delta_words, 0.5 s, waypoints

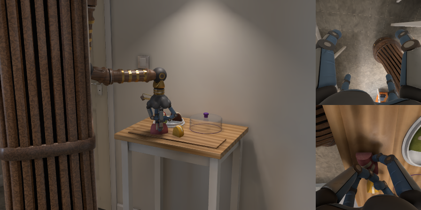R 4 619 1959, -1 100 0, 98 1 20, 0, tips 0 27 140, 30 0 183, 0 34 125, -30 0 183. L -675 401 2104, 0 100 0, 94 0 35, 195, tips 0 110 179, 110 0 179, 0 -110 179, -110 0 179. Camera 670, 0 25 97, 100 0 0

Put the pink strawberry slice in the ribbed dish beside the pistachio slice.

R right 1 up 38 away 3 tipaway 0 open 1t500508482i490500497m500500507r510499496 L right 0
